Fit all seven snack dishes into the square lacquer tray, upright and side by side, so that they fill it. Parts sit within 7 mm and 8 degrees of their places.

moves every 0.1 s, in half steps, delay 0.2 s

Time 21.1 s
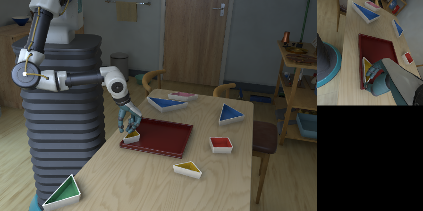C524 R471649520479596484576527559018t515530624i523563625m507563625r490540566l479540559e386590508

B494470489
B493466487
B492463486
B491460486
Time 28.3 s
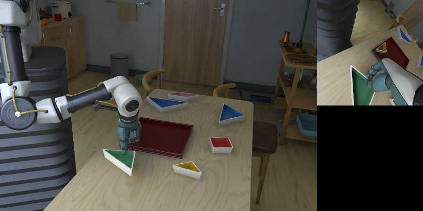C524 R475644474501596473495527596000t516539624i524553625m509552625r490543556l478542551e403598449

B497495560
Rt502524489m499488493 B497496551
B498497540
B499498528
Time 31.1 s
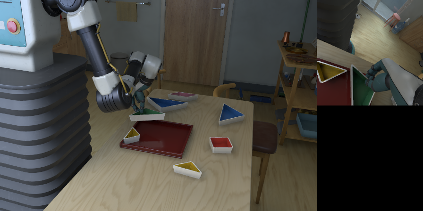C524 R484644558524596486416527548000t516539624i524553625m509552625r490543556l478542551e465598484

hold
Rm498488494
hold
Rm500490495
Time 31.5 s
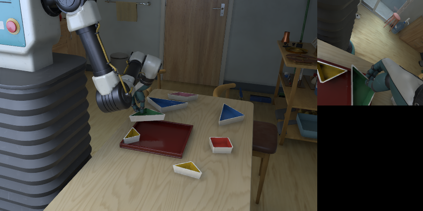C524 R484644558524596486417527548000t516539624i523554625m506551625r490543556l478542551e466598483

Rm503492496
hold
Rm501490494
R498496501500498500500
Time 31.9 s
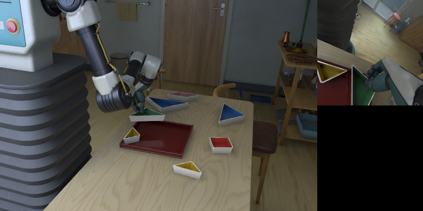C524 R484644558524596486417527548000t516539624i523554625m505551625r490543556l478542551e466598483

R497496503500494500500
R495496509500484500500
R491498515500472500500
R490500517500464500500
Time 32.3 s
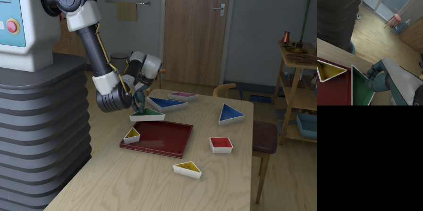C524 R484644558524596487415527545000t516539625i523554625m506551625r490543556l478542551e466598484

R491506519500464500500
R493510514500470500500
R495510509500480500500
R497506503
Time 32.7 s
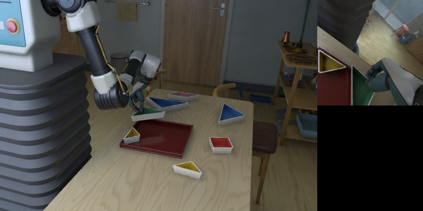C524 R483646562526596493407527525000t516539625i523554625m506551625r490543556l478542551e463599490

hold
R498498501
hold
hold
R497498499501494497500
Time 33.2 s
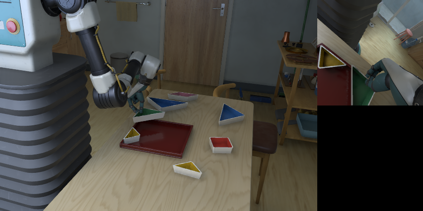C524 R483647562526596495406527520000t516539625i523554625m506551625r490543556l478542551e461600493

R497500499501490497500t498524490m499489494
R497506497499490498500
R497512499499492498500
R497518499
R498520501
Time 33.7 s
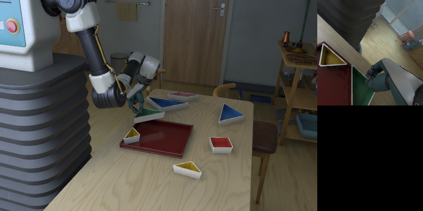C524 R483648562527596496405527515000t516539625i523554625m505551625r490543556l478542551e460600494

R498524501
R498522501
R497520503
R497516503
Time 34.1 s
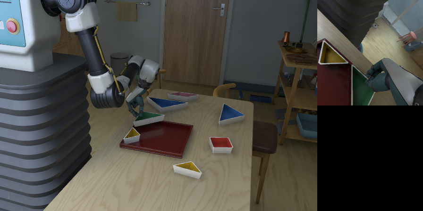C524 R483653562528596497405528513000t516539625i523554625m505551625r490543556l478542551e458600494

R495510504
R495502504t497523489m500490494
R497498503
R499498503501500502500
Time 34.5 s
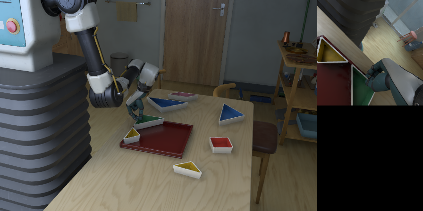C524 R482656563527596497405528513000t516539625i523554625m505551625r490543556l478542551e457600495

R501498502502500514500
R504498500504500531500t498518493i499493497m502492496
R506498500505500539500t499506498i500498499m501498499
R506498500505500539500t500499500i500501500m499501500
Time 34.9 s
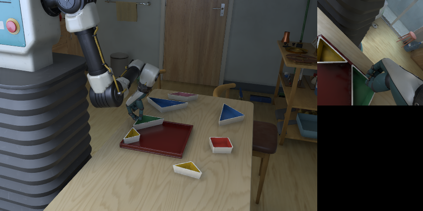C524 R482657563524597497404525513000t515539624i523554625m503551625r490543556l478542551e459600496

R504496500504500524500t500497500i500503500m498503500
R500496500t499495500i500505500m499504500
Rt499492500i500508500m500510500r500498504l501498502
Rt500494500i500506500m502508500r500499503l501498503
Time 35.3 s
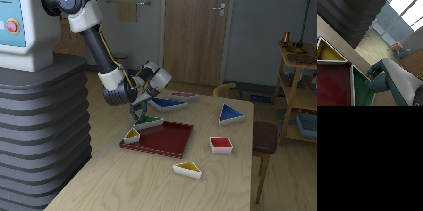C524 R483657563501600501401501514002t516537625i524556625m503553625r490543556l478542551e470596495

Rm502506500r500498507l501498506
Rm502502500r500500504l500499505
Rr500500502
R500492500r500500502l500500502
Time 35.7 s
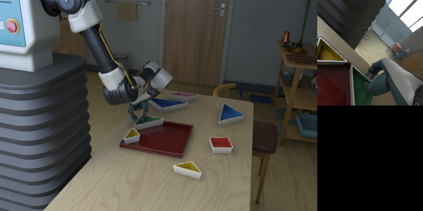C524 R482657563501600501401500514017t515531624i524563625m505562625r490541560l479540555e470596495

R498484501m501500500l501500502
R504472498500504500500r500500502
R514458492500514500500r500500502
R532456484499530498500
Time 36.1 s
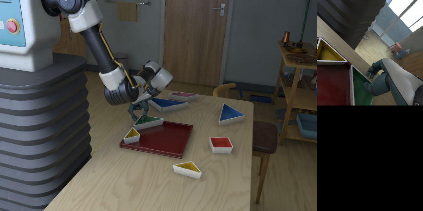C524 R483656563501600501401500514018t515530624i524563625m506563625r490541564l478539559e471596495

R550468475498546496500r500499501
R567484468498560496500r500499501
R576494464497568497500
R579498465496570495500
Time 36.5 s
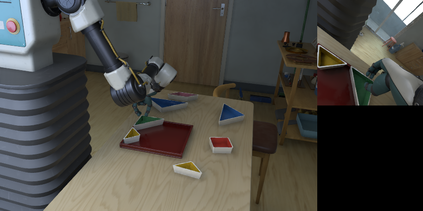C524 R488649561502600500405502531018t515530624i524563625m506563625r490541566l479539560e479592485

R579498465496572495500
R579496465496572495500
R579496465496572495500
R581498466496572495500
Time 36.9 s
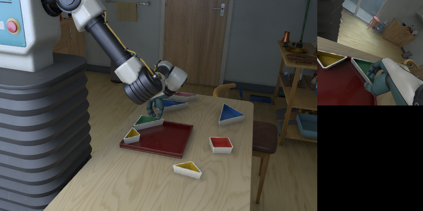C524 R502649554503600496425505567018t515530624i524563625m506563625r490540566l479539560e491580469

R581498466497572497500
R581498466495572498500
R582498463495572498500
R580498464493572499500
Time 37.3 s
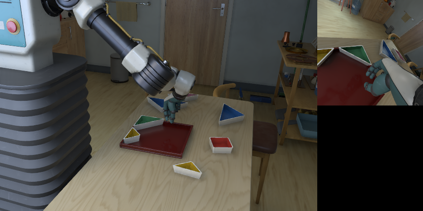C524 R520649546502600491471509595018t515530624i524563625m506563625r490540566l479539560e498568460

R580498464494572500500
R581498466494572500500
R584498463494574500500
R583498465494574500500
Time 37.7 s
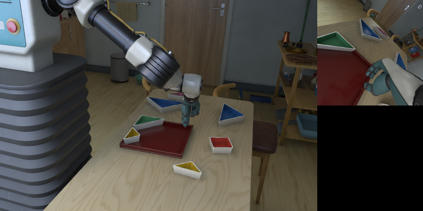C524 R536649538497599487519513597018t515530624i524563625m506563625r490540566l479539560e501562457

R582498463494574502500
R580498464497572503500
R582496463497572503500
R580496462495572504500
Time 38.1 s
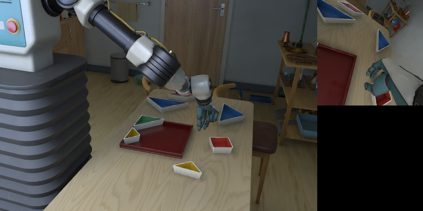C524 R553649531489598487563518576018t515530624i524563625m506563625r490540566l479539560e502562458

R580498462495572504500
R576500464497570503500
R567504470497560503500
R550506475499546503500
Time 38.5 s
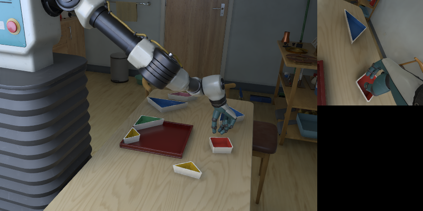C524 R569649523480598492591521537018t515530624i524563625m506563625r490540566l479539560e502566464

R529506486499530503500
R510504494498514501500
hold
hold
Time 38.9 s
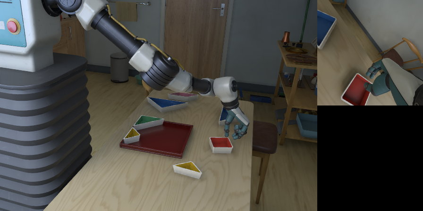C524 R580650518476597499597524505018t515530624i524563625m506563625r490540566l479539560e502570475

hold
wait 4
R496494500
R494492500
hold
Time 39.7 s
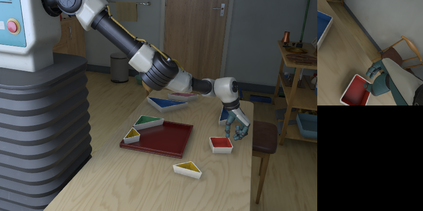C524 R580651518476597499597524503018t515530624i524563625m506563625r490540566l479539560e502571476

hold
hold
R498500501
R498504501501502497500
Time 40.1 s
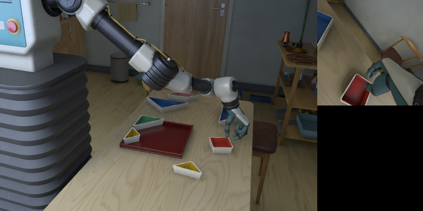C524 R580650518476597499597524503018t515530624i524563625m506563625r490540566l479539560e502571475

R498516501
R497526499t500505500i500496500m500495500
R497534499
R498532501t500505500i500496500m500495500
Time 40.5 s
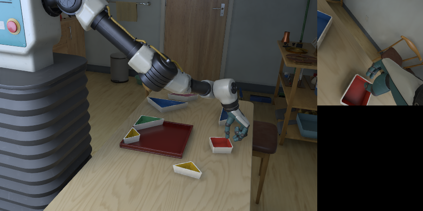C524 R580653518477597500597523502017t515530624i524563625m506562625r490540566l479539560e501572477

R496522502t500505500i500496500m500495500
R496512502t500505500i500496500m500495500
Rt500505500i500496500m500495500
Rt499500500i500495500m500496500
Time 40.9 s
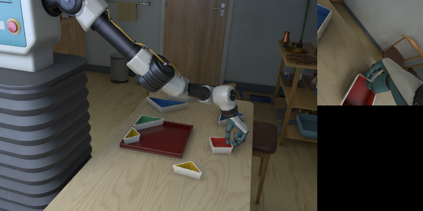C524 R580659518477597500597523502005t515537625i524557625m506556625r490540566l479539560e499575483

Ri500495500m499500500
Rt500506498i499499499m500498498
Rt501516495i498497498m499495497r500500498l500500498
R496492500t503524491i498494497m499491496r500500497
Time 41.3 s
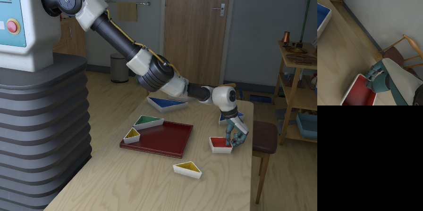C524 R580660518477597500597523502002t515536625i524553626m506553626r490540566l479539560e499576484

R496484500t503524490i498491496m499489495l501500497
R490466502500498500500i498490496r500500497
R475442508500496500500r500500497l501501497
R454430515499492498500m499489494
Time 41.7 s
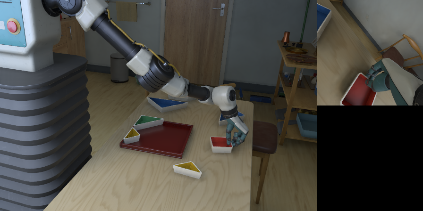C524 R580659518477597500597523502000t515540624i523554625m506553625r490540563l479539557e499576483

R425436523500488500500r500500497l500500498
R402450530501484502500t502522491l500500498
R387470536501480502500r500501497l500500498
R384486538499480503500
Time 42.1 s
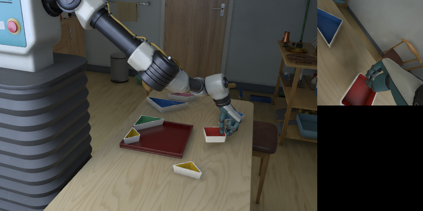C524 R570647521478598498597522508000t515540624i523554625m506553625r490540560l479540554e501568467

R384496540499480503500r500501498l500501498
R384498540501480502500
R386498539501480502500
R385498537501480502500r500501499l500501499
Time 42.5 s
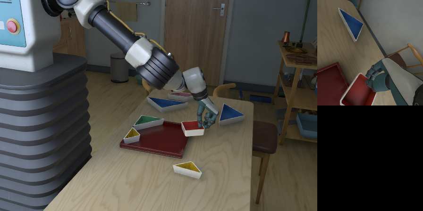C524 R548645529478597495595522521000t515540624i523554625m505552625r490541557l479540552e501563458

R385498537500480500500
R386498539498480501500
R386498539498480501500r499502499
R391500539501482502500
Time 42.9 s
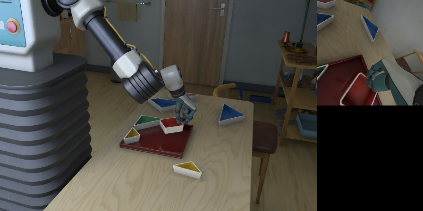C524 R526645536479598492591522534000t515540624i523554625m505552625r490542556l478541551e490573455

R402506535501482502500
R420512527498486501500
R449512519498492501500
R472510510501496502500
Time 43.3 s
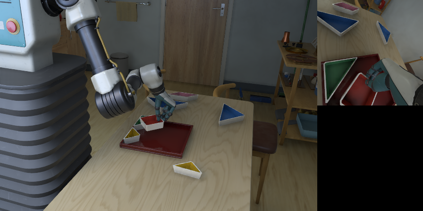C524 R505646543480597489586523545000t515540624i523554625m505552625r490543556l478542551e470590459

R491502504501498502500
hold
hold
hold
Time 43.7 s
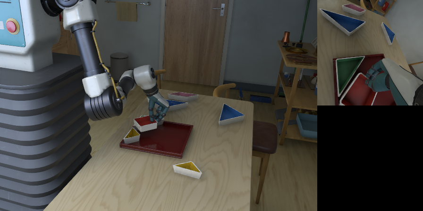C524 R500648544480597489585523548000t515540624i523554625m505552625r490543556l478542551e461594462

hold
hold
R499498503
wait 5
R499498503
hold
hold
Rt501522491
hold
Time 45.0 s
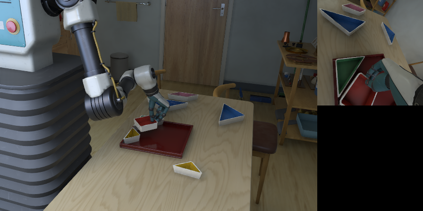C524 R501648544480597489585523548000t515540624i523554625m505552625r490543556l478542551e461594462

hold
R499498503499496503500
R499500503500490504500
R502504504499488507500
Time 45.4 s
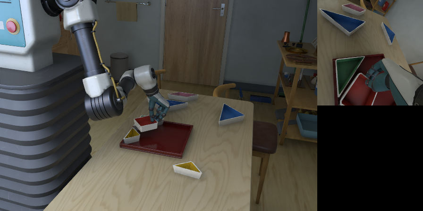C524 R500648544480597489585523548000t515540624i523554625m505552625r490543556l478542551e461594462

R501510502498488505500
R502518504
R499524503
R496526502
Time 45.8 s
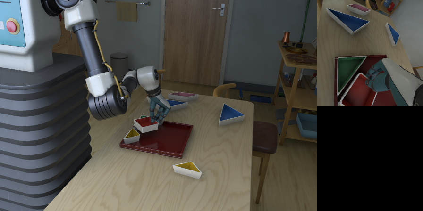C524 R501650545477596486580527554000t515540624i523554625m505552625r490543556l478542551e464593462

R496526502
R498524501
R498520501
R498512501
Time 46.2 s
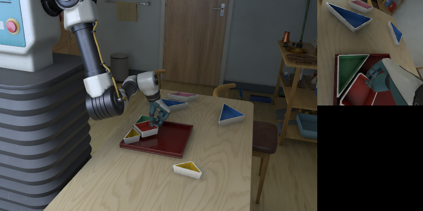C524 R501655545477596486580527554000t515540624i523554625m505552625r490543556l478542551e461595463

R498504501
hold
R496498500t501517494i499493497m500492496
R496498500504500494500t500506498i500498499m500497499
R496498500509500490500t500499500i500501500m500501500
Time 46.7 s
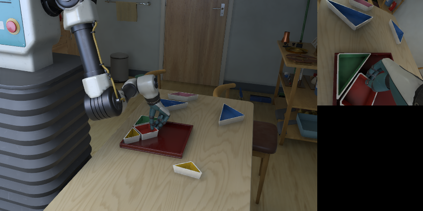C524 R501658545477596486580527554000t515540624i523554625m505552625r490543556l478542551e460595464

R496498500507500491500t500497500i500503500m499503500
Rt500496500i500505500m500505500
Rt500492499i500510500m500510500r500498504l500499504
Ri500506500m501508500r500499503l500499503
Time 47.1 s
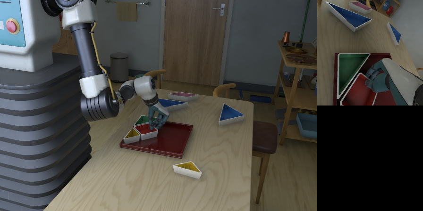C524 R500658544482598490581521555002t515537625i524555625m505554625r490543556l478542551e457595462

Rt500496500r500498507l501498506
Rr500499504l500500503
Rr500500504l500500503
R498492501r500500502l500500502
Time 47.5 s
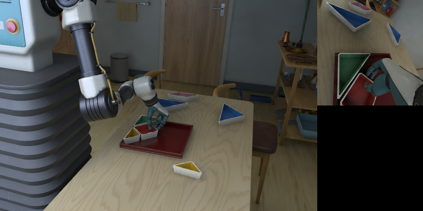C524 R500658545482598490581520555018t515530624i524563625m506563625r490542560l478540554e457596462

R498486501r500500502
R504470498500502500500r500500502
R512452493500508500500r500500502l501500501
R532446482499522503500
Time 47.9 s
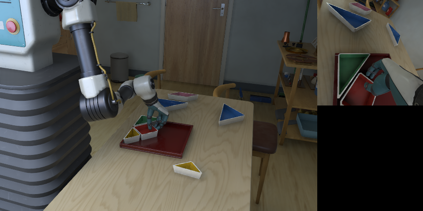C524 R500657544482598490581520555018t515530625i524563625m506563625r490541564l478540558e457595462

R560458466497538503500r500499501
R585476449496554506500l500499501
R604490437495564509500
R611496434498570510500
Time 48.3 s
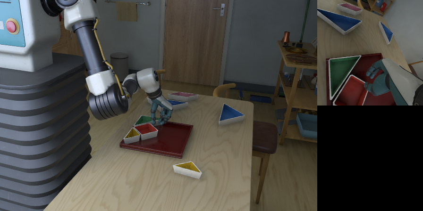C524 R504650542481598492586521547018t515530625i524563625m506563625r490541566l479540559e468590457

R613496433499572507500
R612496431499574507500
R610496432499572509500
R611494429501572508500
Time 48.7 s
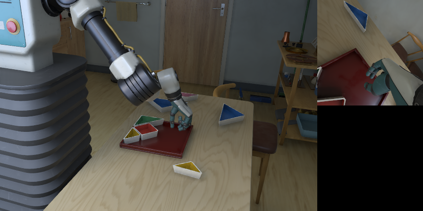C524 R527648528472596501596528501018t515530625i524563625m506563625r490540566l478539560e490572453

R611494429501574508500
R611496429503574507500
R608496431505572507500
R602500433504568505500
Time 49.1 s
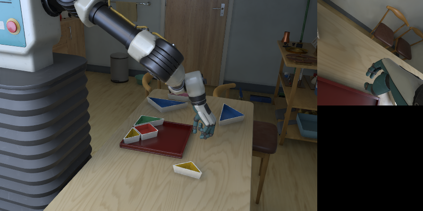C524 R549648514471594516583533456018t515530625i524563625m506563625r490540566l478539560e504555455

R590504441504560505500
R566510455504546505500
R536510472503528501500
R512508488500514500500
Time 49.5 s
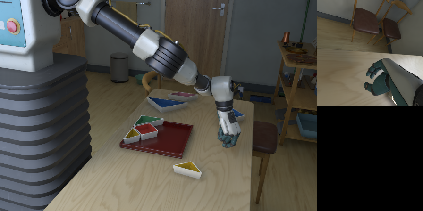C524 R570648502478592532553539425018t515530625i524563625m506563625r490540566l478539560e506557462

hold
hold
hold
hold
